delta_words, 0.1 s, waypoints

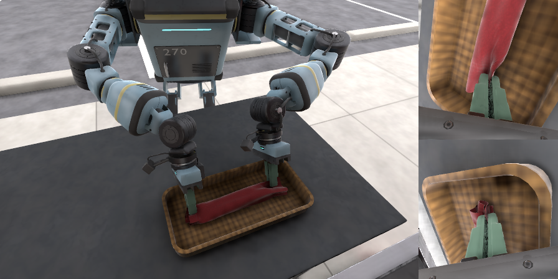R -36 520 254, 15 85 -51, -35 53 77, 3. L 193 519 337, 15 84 -52, -34 54 77, 3. Base. Camera 552, 1 72 69, 100 -2 0

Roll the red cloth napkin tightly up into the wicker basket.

R left 2 down 2 away 2 tipaway 0 close 3 L left 1 down 1 away 3 tipaway 0 close 3 B500500500
